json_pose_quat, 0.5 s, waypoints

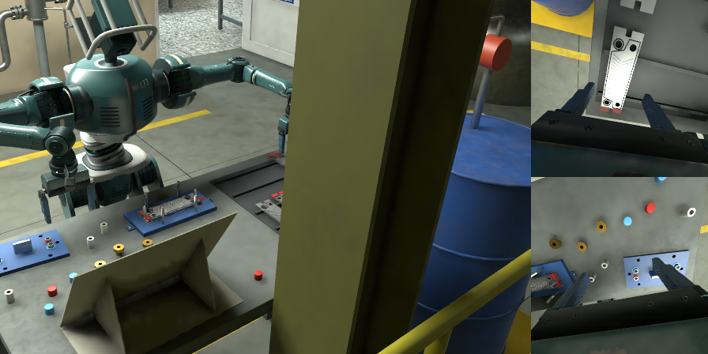R 359 -302 170, 1 0 -100, 0 -100 0, 110. L 284 565 88, -1 -1 -100, -1 -100 1, 85. Base. Camera 1640 -743 1041, -65 57 -50, 63 77 6
{"right": {"position": [0.359, -0.302, 0.170], "rotation": [0.002, -1.000, 0.000, -0.003], "gripper": 0.110}, "left": {"position": [0.284, 0.565, 0.088], "rotation": [0.003, 1.000, -0.003, -0.004], "gripper": 0.085}, "base": [0.000, 0.000, 0.000]}

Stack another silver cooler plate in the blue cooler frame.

{"right": {"position": [0.358, -0.303, 0.170], "rotation": [0.000, -1.000, 0.000, 0.000]}, "left": {"position": [0.285, 0.567, 0.074], "rotation": [0.000, 1.000, -0.003, -0.003]}, "base": [-0.001, 0.000, 0.000]}
